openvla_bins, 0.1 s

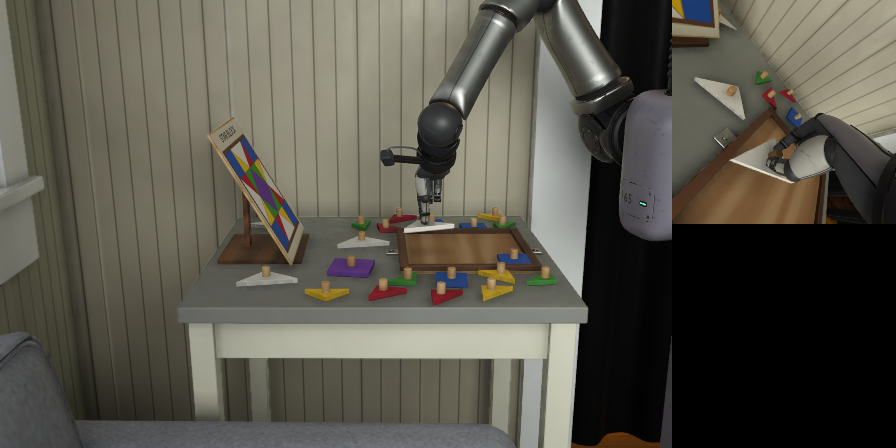R 156 -14 1314, 1 96 27, 3 -27 96, 3, tips 13 27 104, 14 48 106, 6 38 53, -9 36 47. Base. Camera 406, -2 -96 -27

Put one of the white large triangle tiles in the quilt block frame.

138 132 116 129 139 130 0 128 128 128 128 128 128 128 128 128 128 128 128 128 128 128
